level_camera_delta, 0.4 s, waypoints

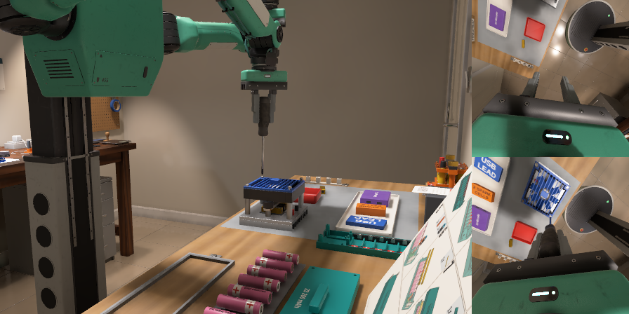R 71 60 1044, -1 100 0, -96 -1 -29, 29. L 96 -133 1275, 0 100 -1, -98 0 17, 45. Base. Camera 309, 0 15 99, 100 1 0

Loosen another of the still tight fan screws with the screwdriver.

R498500501499609500471 L500500500 B500500500
